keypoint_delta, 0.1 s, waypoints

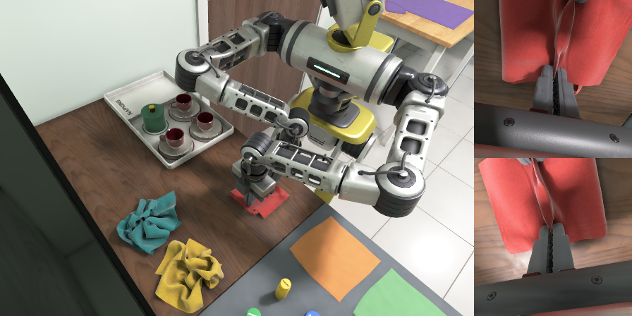R 136 727 532, -19 97 -17, -68 0 73, 3. L 73 729 470, 0 100 0, 67 0 -74, 4. Base. Camera 750, 4 76 65, 100 -5 0

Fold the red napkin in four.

R499505500505500497499501503 L500505499497500504503500498 B500500500
